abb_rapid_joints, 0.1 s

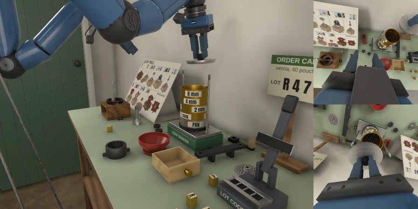R joints -20 38 82 -2 -108 -9, 642 -20 319, 22 4 -98, -46 89 -6, 20. L joints -6 -8 142 -1 -92 0, 470 181 336, 68 -5 -74, -9 -100 -1, 44. Torso joints 825. Base. Camera 147 -641 361, 45 85 -27, 88 -47 -2
T_ROB_R: MoveAbsJ [-19.9,38.4,82.3,-2.1,-108.0,-8.7], vmax, fine, tool0;
T_ROB_R: g_MoveTo 20.3;
T_ROB_L: MoveAbsJ [-5.6,-7.8,142.2,-0.9,-91.8,0.1], vmax, fine, tool0;
T_ROB_L: g_MoveTo 43.6;
Set_torso [824.7];
Set_base [0.0,0.0,0.0];

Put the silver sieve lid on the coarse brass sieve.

T_ROB_R: MoveAbsJ [-21.7,37.3,78.8,-1.3,-103.8,0.2], vmax, fine, tool0;
T_ROB_R: g_MoveTo 0.0;
T_ROB_L: MoveAbsJ [-5.8,-7.8,142.3,-1.0,-91.9,0.2], vmax, fine, tool0;
Set_base [0.1,-0.2,0.0];
